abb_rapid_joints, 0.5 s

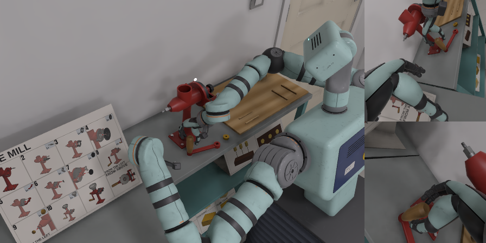R joints 118 1 -88 79 -142 89 -109, 433 231 900, 0 0 -100, 97 23 0, 44, tips 12 11 104, 20 68 105, 5 67 105. L joints -11 67 54 119 140 -113 13, 336 446 984, 0 0 -100, -77 64 0, 81, tips 13 10 103, 18 -89 104, 3 -89 105. Torso joints 180. Base. Camera -236 818 1779, 58 -47 -67, -63 -77 0
T_ROB_R: MoveAbsJ [117.7,0.7,-87.7,78.7,-142.0,89.2,-109.4], vmax, fine, tool0;
T_ROB_R: g_MoveTo 43.8;
T_ROB_R: Set_thumb [12.4,11.3,104.3];
T_ROB_R: Set_index [19.5,67.9,104.9];
T_ROB_R: Set_middle [5.4,67.5,105.0];
T_ROB_L: MoveAbsJ [-10.8,66.8,54.1,119.1,139.5,-112.9,12.9], vmax, fine, tool0;
T_ROB_L: g_MoveTo 80.6;
T_ROB_L: Set_thumb [12.7,10.3,103.3];
T_ROB_L: Set_index [17.8,-89.0,104.3];
T_ROB_L: Set_middle [3.5,-89.5,105.3];
Set_torso [179.6];
Set_base [0.0,0.0,0.0];

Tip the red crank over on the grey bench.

T_ROB_R: MoveAbsJ [124.7,8.0,-81.6,88.2,-131.8,96.5,-113.7], vmax, fine, tool0;
T_ROB_R: Set_thumb [12.5,11.4,104.3];
T_ROB_R: Set_middle [5.5,68.0,104.9];
T_ROB_L: MoveAbsJ [-10.8,66.9,54.1,119.2,139.5,-112.9,12.9], vmax, fine, tool0;
Set_base [-0.1,0.0,0.0];
